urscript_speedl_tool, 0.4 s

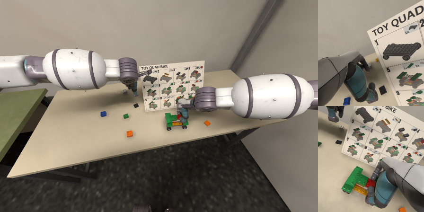R 127 540 355, -11 98 -18, -10 17 98, 13, tips 24 34 134, 26 79 136, 9 56 79. L -167 472 508, 1 100 1, 49 1 -87, 26, tips 24 -26 133, 25 -90 135, 9 -55 93. Base. Head 6 51. Camera 607, 0 77 63, 100 0 0

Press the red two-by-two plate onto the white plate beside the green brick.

speedl(in_tool([0.000, -0.008, 0.007, 0.00, 0.00, 0.00]), a=5) # right
rq_move(255) # right
set_thumb([0.000, 0.000, 0.000]) # right
set_index([0.000, 0.000, 0.000]) # right
set_middle([0.000, 0.000, 0.000]) # right
speedl(in_tool([0.000, 0.000, 0.000, 0.00, 0.00, 0.00]), a=5) # left
rq_move(198) # left
set_thumb([0.000, 0.000, 0.000]) # left
set_index([0.000, 0.000, 0.000]) # left
set_middle([0.000, 0.000, 0.000]) # left
set_base([0.000, 0.000, 0.000])
set_head([0.00, 0.00])
